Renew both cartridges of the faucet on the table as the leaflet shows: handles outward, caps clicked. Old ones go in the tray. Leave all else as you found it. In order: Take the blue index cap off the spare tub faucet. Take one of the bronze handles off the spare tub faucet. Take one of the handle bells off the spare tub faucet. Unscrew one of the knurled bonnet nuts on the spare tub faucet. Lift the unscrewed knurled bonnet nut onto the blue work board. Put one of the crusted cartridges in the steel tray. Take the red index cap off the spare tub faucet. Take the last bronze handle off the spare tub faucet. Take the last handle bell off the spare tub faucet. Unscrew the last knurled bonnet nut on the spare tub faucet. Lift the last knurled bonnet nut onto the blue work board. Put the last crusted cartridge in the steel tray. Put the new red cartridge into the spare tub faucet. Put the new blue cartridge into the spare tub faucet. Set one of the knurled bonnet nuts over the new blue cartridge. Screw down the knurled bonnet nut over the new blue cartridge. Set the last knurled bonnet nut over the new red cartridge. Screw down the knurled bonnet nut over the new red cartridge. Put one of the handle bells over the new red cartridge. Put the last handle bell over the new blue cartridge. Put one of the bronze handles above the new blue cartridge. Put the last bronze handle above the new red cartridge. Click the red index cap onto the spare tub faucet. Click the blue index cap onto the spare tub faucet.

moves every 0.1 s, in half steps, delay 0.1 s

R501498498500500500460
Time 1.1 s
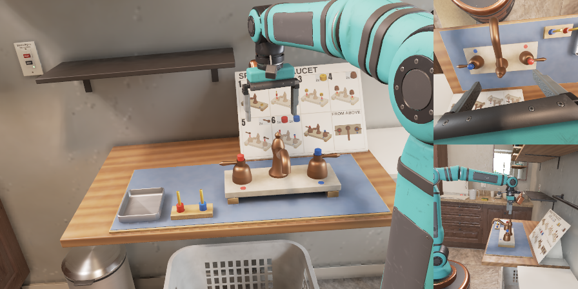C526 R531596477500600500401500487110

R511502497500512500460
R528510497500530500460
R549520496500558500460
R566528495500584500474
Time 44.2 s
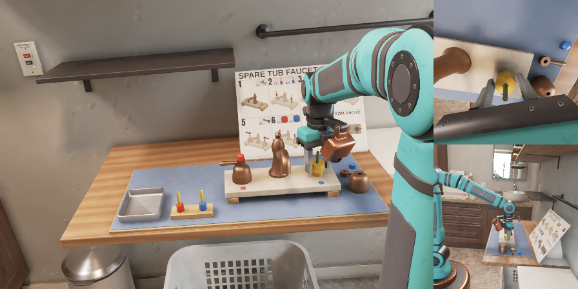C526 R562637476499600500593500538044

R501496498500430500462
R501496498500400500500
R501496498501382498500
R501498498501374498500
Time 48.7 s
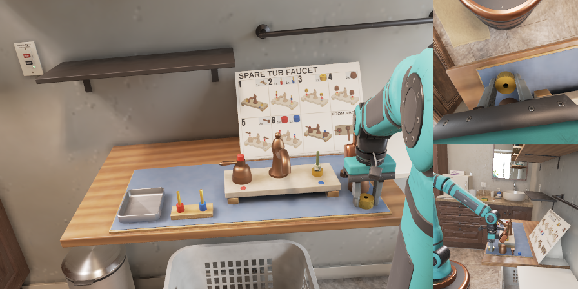C526 R587651450500600500400500501037

hold
R500498500
R500488500
R500470500
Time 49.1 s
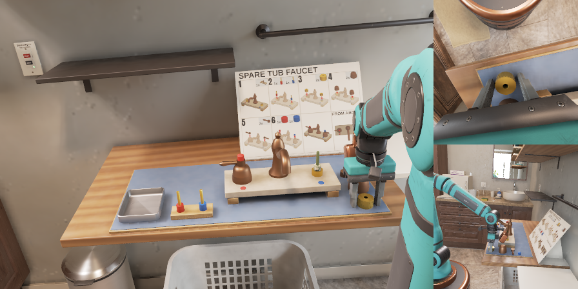C526 R586651450500600500400500501050

R495442503
R487414511
R472400526
R457398546
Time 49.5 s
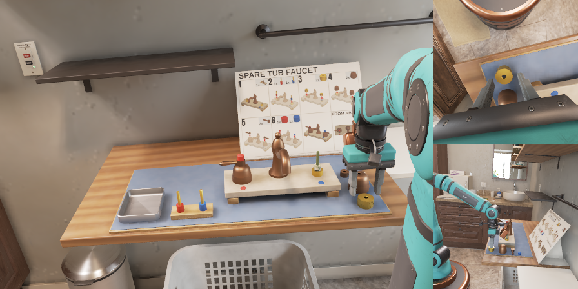C526 R584638452500600500400500501050

R439408564
R427420578
R420438582
R420454582
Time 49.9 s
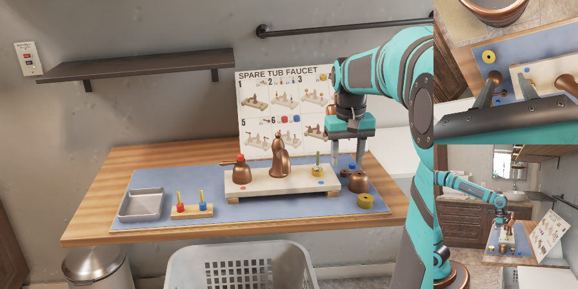C526 R573623465500600500400500501050

R429474572
R446492556
R466502534
R484504514
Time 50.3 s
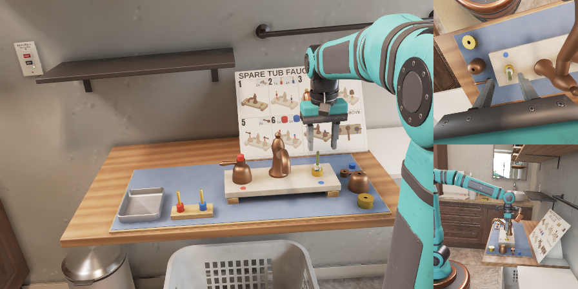C526 R562621476500600500400500501050

hold
hold
hold
hold
R500516500500500500480
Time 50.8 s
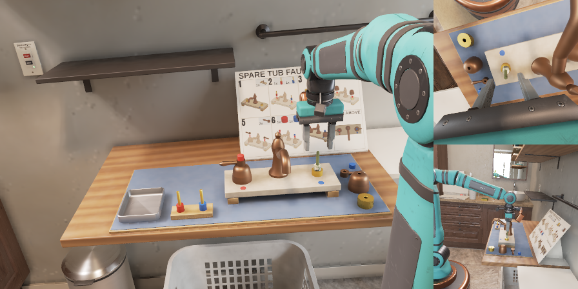C526 R562621476500600500400500501050

R500534500
R500546500
R501544498
R501528498
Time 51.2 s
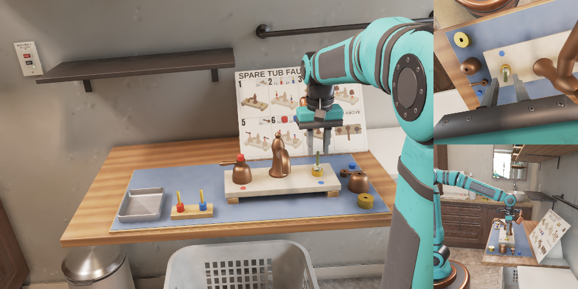C526 R562627476500600500400500501030

R501514498
hold
hold
hold
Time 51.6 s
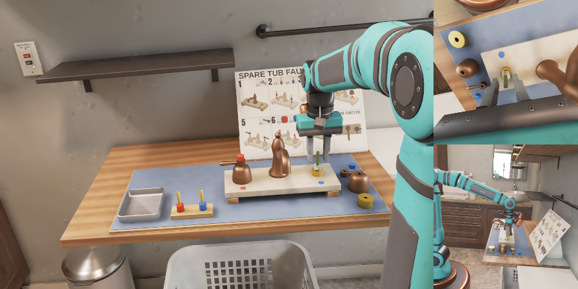C526 R562630476500600500400500501030

R499498498500500500470
hold
hold
hold
hold
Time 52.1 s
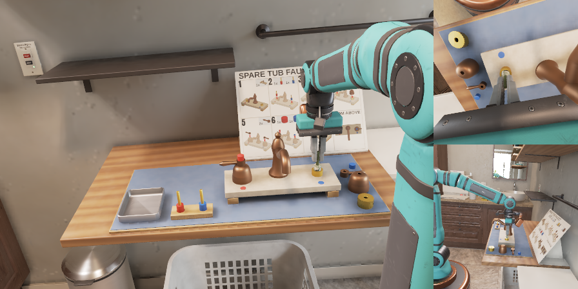C526 R562630476500600500400500501007

hold
R501486498
R501464498
R498434499500498500500
R494404498500496500500
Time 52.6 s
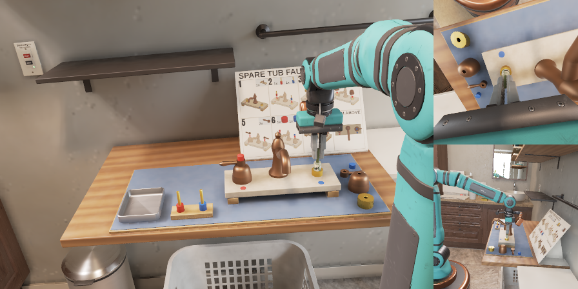C526 R562625476500600500400500501007

R476384496500492500500
R453376490500490500500
R421386485500486500500
R391408481500486500500
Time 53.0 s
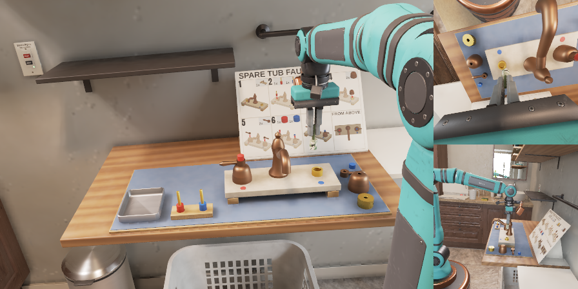C526 R555605475500600500400500495007

R371436478499484502500
R358464474499484502500
R351484475499484502500
R350500474499484502500
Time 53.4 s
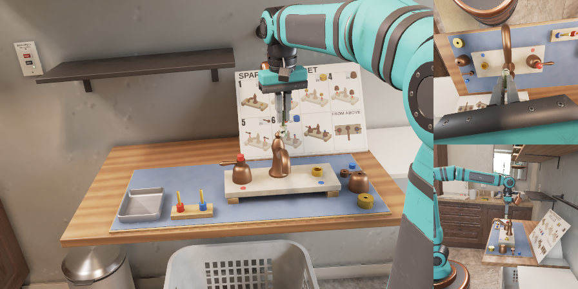C526 R531596471501600500401501486007

R350512474499482502500
R351522475499482502500
R351530475499482502500
R353536475499482502500
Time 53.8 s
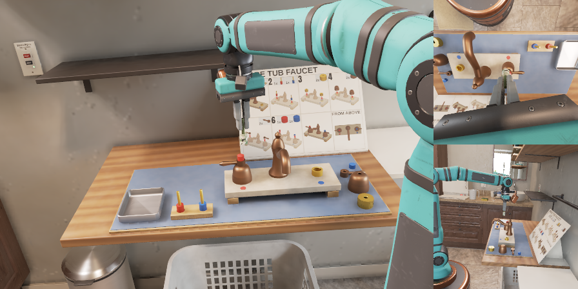C526 R505599467501600500403501475007

R354542473499482502500
R356546474499482502500
R358550474499484502500
R359554477499484502500
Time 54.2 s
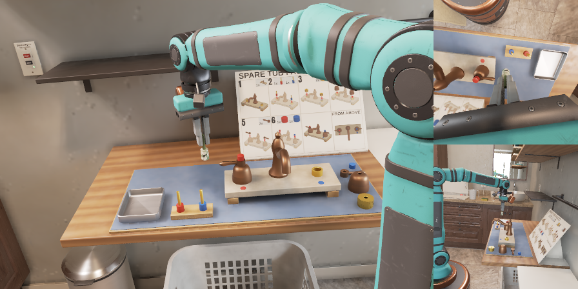C526 R480607463501600500406501465007

R361558477499484502500
R362562475499484502500
R366566476499486502500
R374570477499486502500
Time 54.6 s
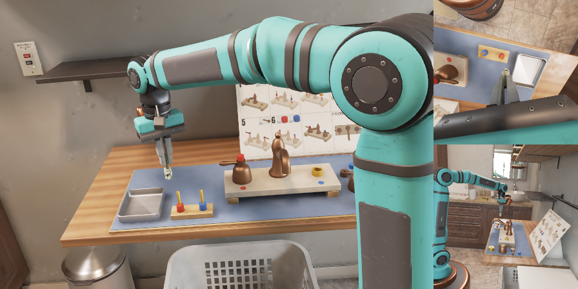C526 R455617459501600500410501456007

R393566482499488502500
R423558486
R453540491501496502500
R481522495
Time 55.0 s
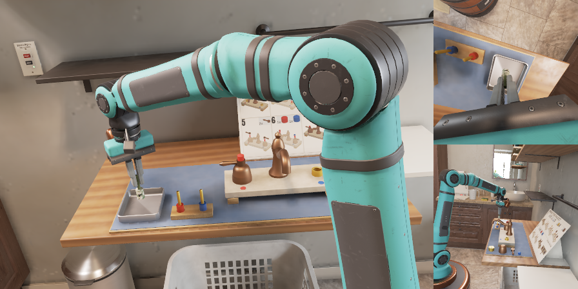C526 R440628456501600500413501451007

hold
R501500498499500502500
hold
hold
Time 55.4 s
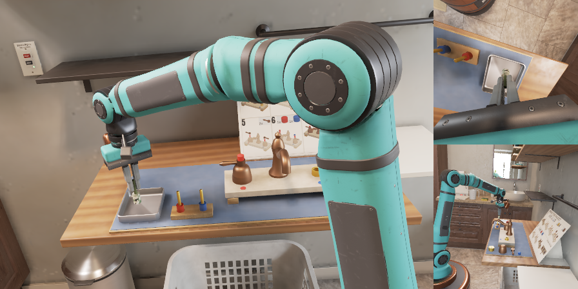C526 R439629456500600500413500451007

hold
hold
hold
R504496499
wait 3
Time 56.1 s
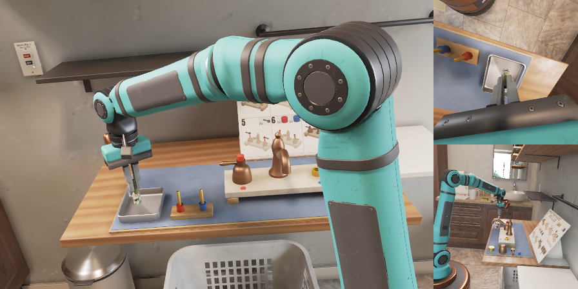C526 R439629456500600500413500451007

hold
R503514503
R506532508
R506546508
R503546505
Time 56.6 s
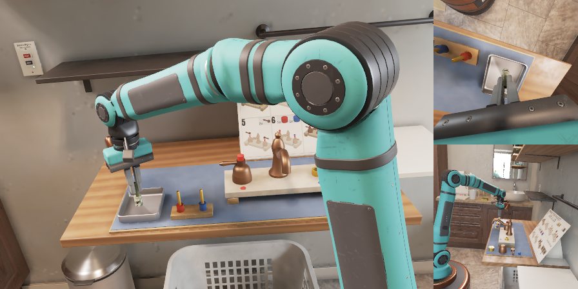C526 R439634457500600500413500451007

R502536501
R501524498
hold
hold
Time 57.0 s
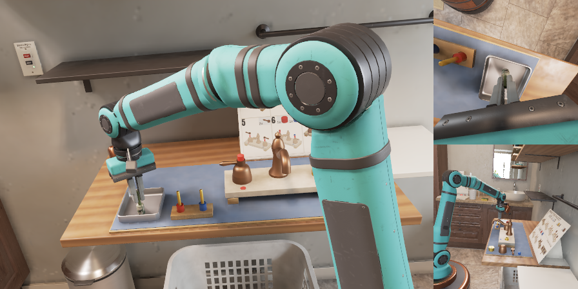C526 R439639457500600500413500451007

hold
R502498501500500500529
hold
hold
hold
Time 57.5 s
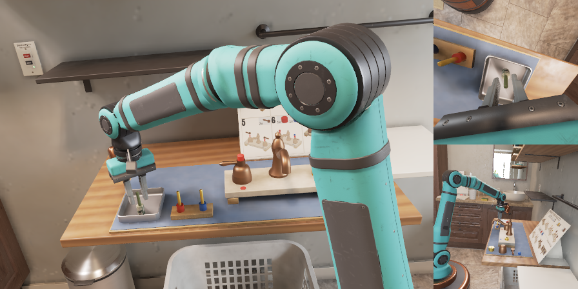C526 R439640457500600500413500451036

R502484499
R502464499
R512442501500494500500
R530428504500486500500
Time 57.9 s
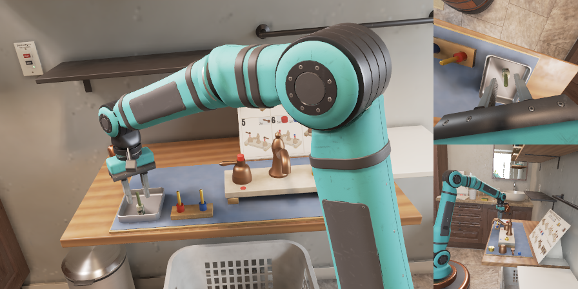C526 R439636458500600500413500451036

R558428514500472500500
R593432523500460500500
R620442530500448500500
R636452534500442500500
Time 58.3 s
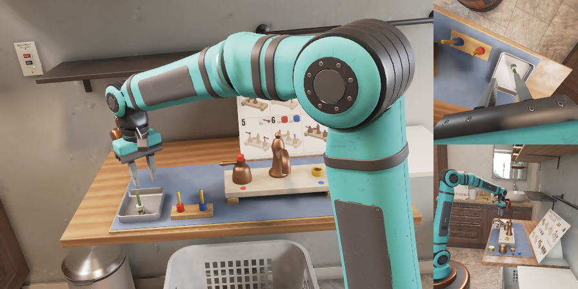C526 R451625461500600500423500436036

R642462536500438500500
R643470536501436498500
R645476537501434498500
R645478537501436498500
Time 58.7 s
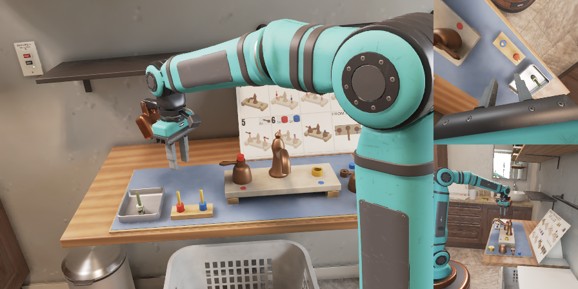C526 R475618467499600500453499412036

R643484536501440498500
R640490535501444498500
R620498530501454498500
R593506523500466500500
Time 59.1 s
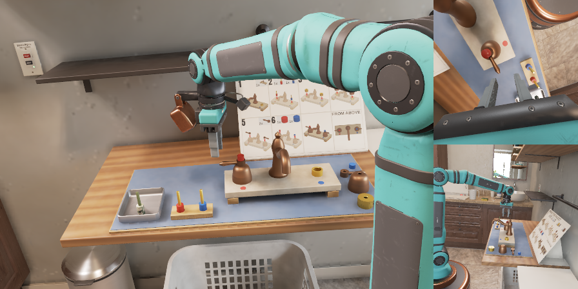C526 R499616474500600500487500401036

R560510514501480498500
hold
hold
R502498499
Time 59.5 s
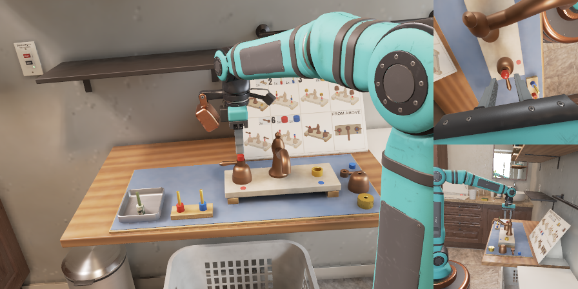C526 R509617477500600500499500400036

hold
hold
R500512500
R500526500
R500536500
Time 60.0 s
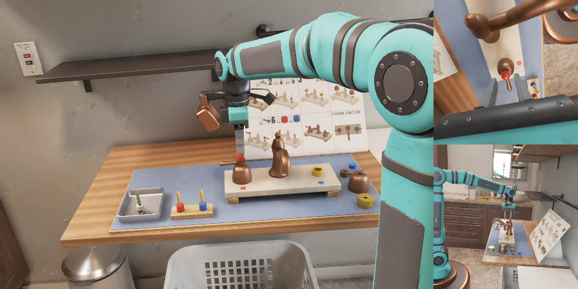C526 R509618477500600500499500400036

R502534499
R502522499
hold
R501500498
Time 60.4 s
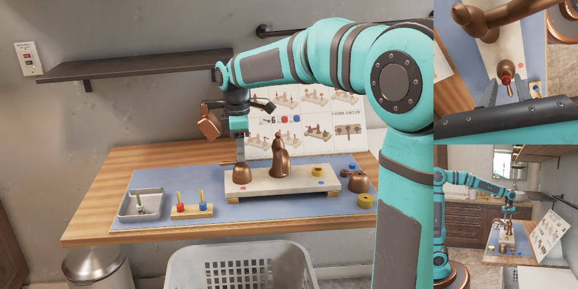C526 R509624477500600500499500400036

hold
hold
R501498498501500502464
hold
hold
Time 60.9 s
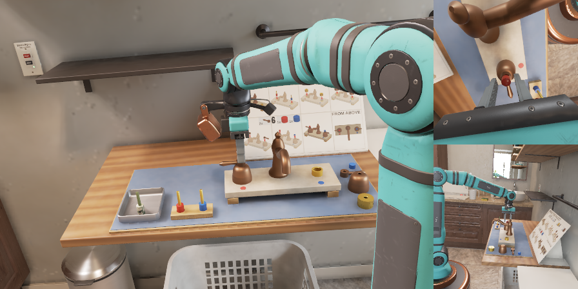C526 R509624477500600500499500400021

R502498499500500500500
R502486499
R502464499
R498444499
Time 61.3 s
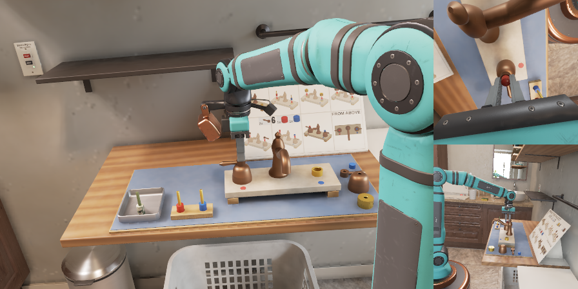C526 R509623477500600500499500400018

R495434505
R475454516
R447488536
R419528555
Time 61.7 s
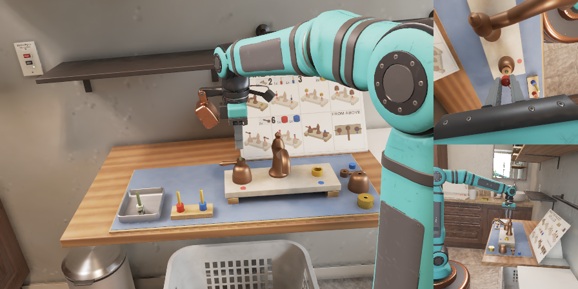C526 R507614478500600500499500400018

R403556567
R398574570
R399584566
R409594561
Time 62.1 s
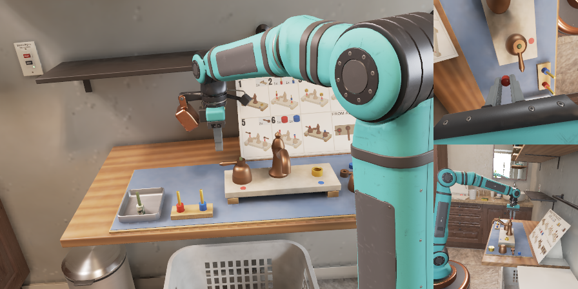C526 R490624490500600500499500400018

R424606550
R449604536
R473594517
R493568504
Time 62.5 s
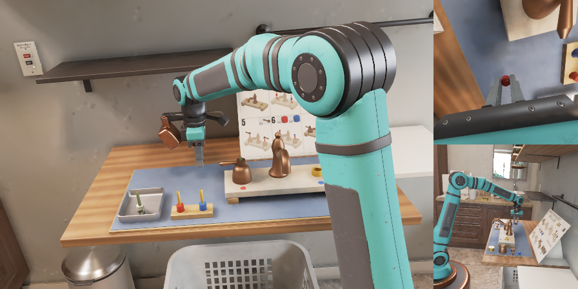C526 R477642499500600500499500400018

R501542498
R502518499
hold
hold
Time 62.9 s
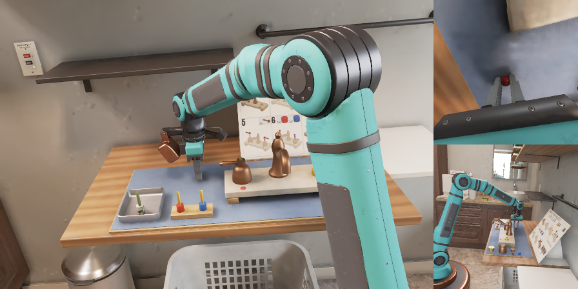C526 R477650499500600500499500400018

R502498499
hold
hold
R502498499500500500522
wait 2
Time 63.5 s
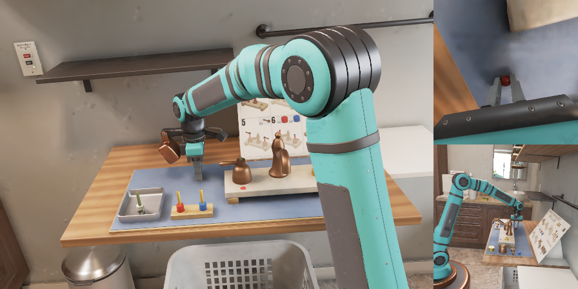C526 R477650499500600500499500400039

hold
R502486499
R502466499
R508436494
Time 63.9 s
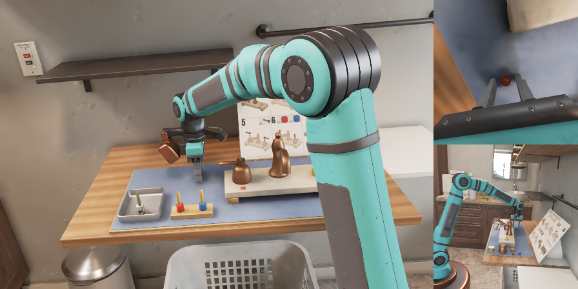C526 R477649499500600500499500400040

R518406486
R538390473
R561390458
R580402443
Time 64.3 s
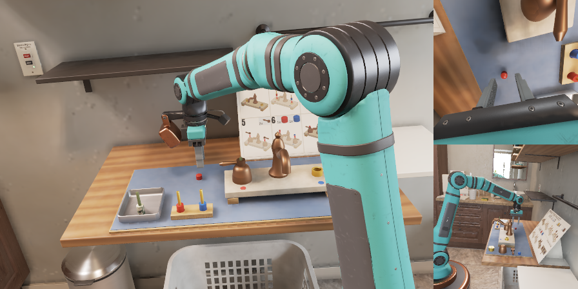C526 R483632495500600500499500400040

R595420432
R602442428
R605462427
R592482436
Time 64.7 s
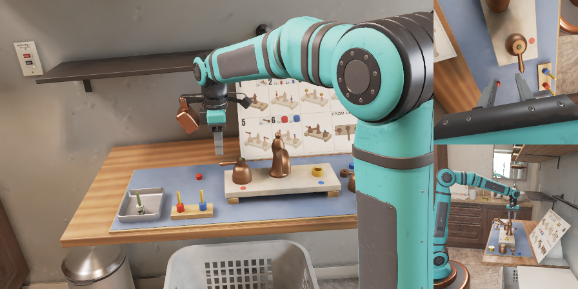C526 R500620483499600500499500400040

R572500449
R546510469
hold
hold
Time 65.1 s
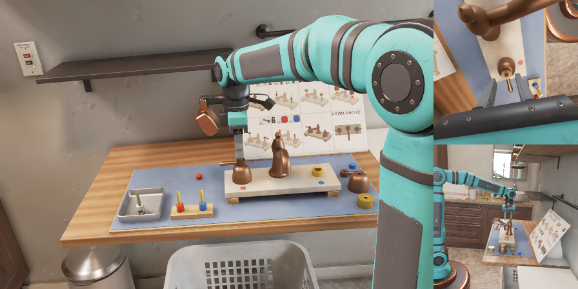C526 R509621477499600500499500400040

hold
hold
R501512498
R501526498
R501538498
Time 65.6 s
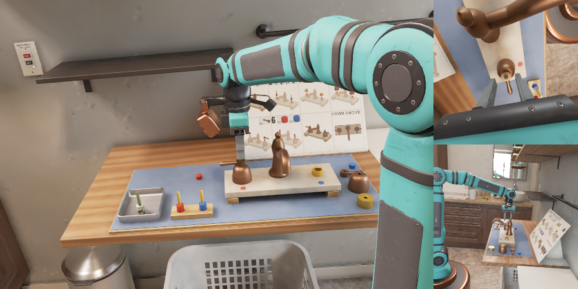C526 R509622477500600500499500400040

R501536498
R501524498
hold
hold
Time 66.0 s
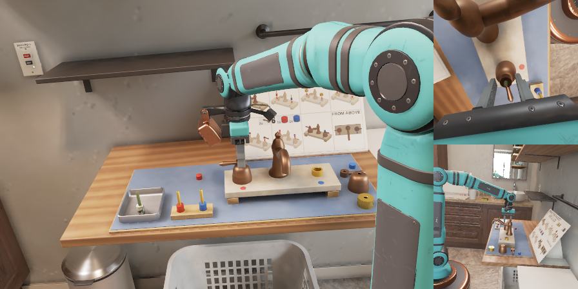C526 R509628477500600500499500400040

hold
R502498499500500500460
hold
hold
hold
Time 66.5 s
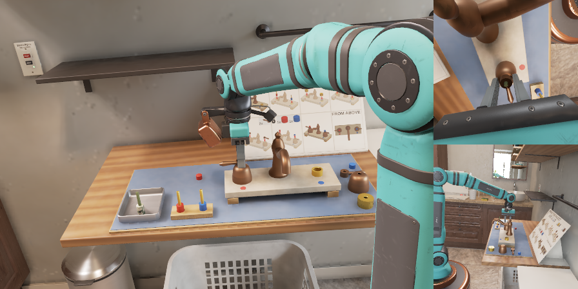C526 R509628477500600500499500400023

R501494498
R501478498
R501458498
R501438498
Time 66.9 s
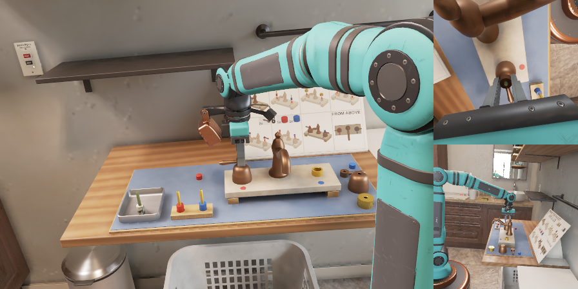C526 R509626477500600500499500400023

R498434499
R483456508
R464488517
R440532530
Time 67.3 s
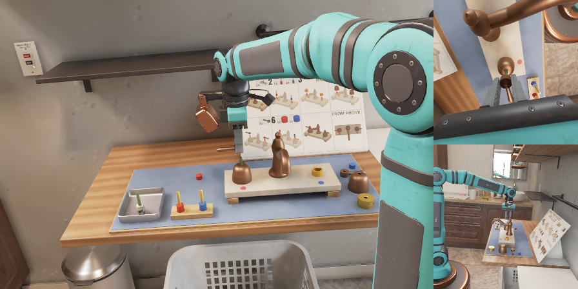C526 R507618478500600500499500400023

R426562538
R419584540
R421594539
R436596530
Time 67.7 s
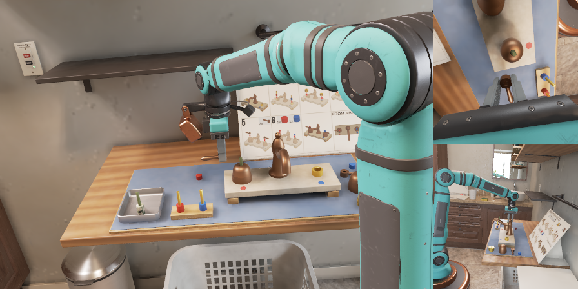C526 R493631485501600500499500400023

R453594523
R474584512
R491570504
R500546500
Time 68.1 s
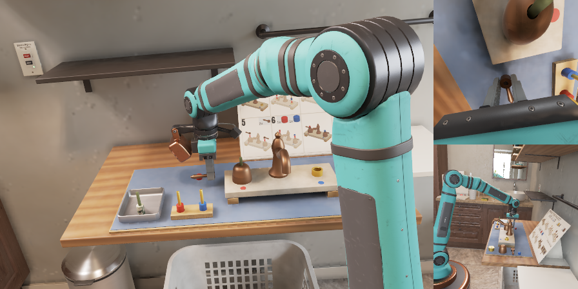C526 R487647488500600500499500400023

R502526499
hold
hold
hold
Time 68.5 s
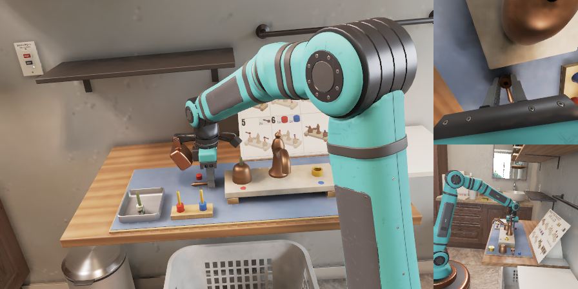C526 R487650488500600500499500400023

R502498499500500500540
R502498499500500500540
R502498499500500500540
R501498498500500500521
hold
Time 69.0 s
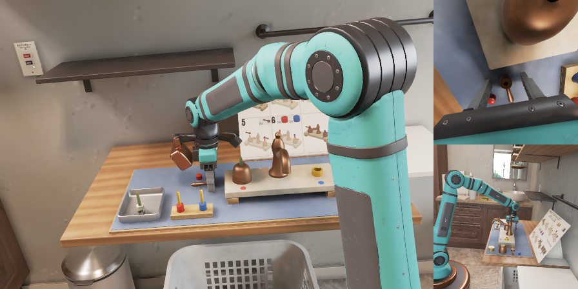C526 R487650488500600500499500400074

hold
R502494499
R502478499502502501500
R507458496502506501500
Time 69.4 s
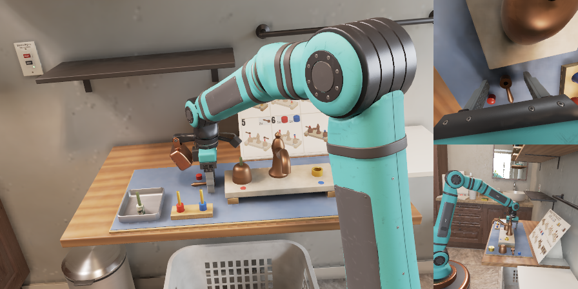C526 R487650488500600500499500400074

R522430487500518500500
R541410478500532500500
R563400467500546500500
R574400462500554500500
